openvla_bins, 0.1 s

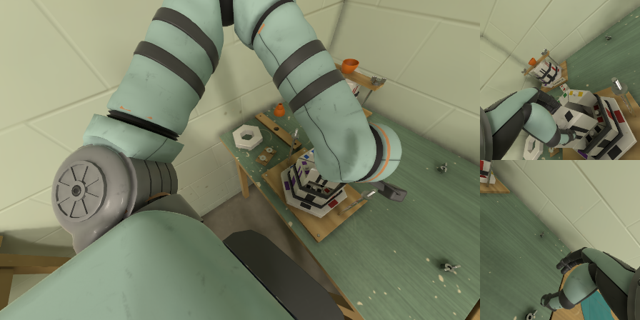R 508 129 304, 9 56 83, 88 -44 19, 50, tips 13 8 105, 18 71 105, 4 71 106. L 213 21 391, 8 56 82, -47 75 -47, 29, tips 13 -16 104, 17 -57 105, 4 -58 105. Base. Head 42 50. Camera 562, -10 -56 -82

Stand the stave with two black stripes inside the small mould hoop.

128 128 128 128 128 128 162 128 128 128 128 128 128 128 128 128 129 132 134 127 128 130 45 128 128 128 128 128 128 128 128 128 128 128 128 128 128
